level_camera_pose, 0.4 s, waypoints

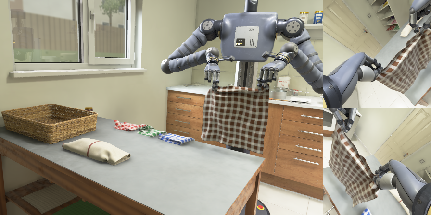R 268 145 1204, -3 98 -21, -13 -21 -97, 0, tips 20 49 121, 22 59 126, 7 49 123, -11 43 56, -22 42 51. L 456 119 1074, -17 98 -13, 80 21 57, 0, tips 20 -51 121, 28 -56 126, 5 -39 118, -11 -43 56, -22 -42 51. Base. Camera 463, 1 21 98, 100 -4 0
R567536551497598479487479403000t500500500i500500500m500500500r500500500l500500500 L614530519483598487580521557000t500500500i500500500m500500500r500500500l500500500 B500500500

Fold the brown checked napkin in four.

R568536551497598479487479403000t500526484i498477490m498489493l501499501 L615529518484598487580521557000t500476484i491521491m500501498r501501500l501501500
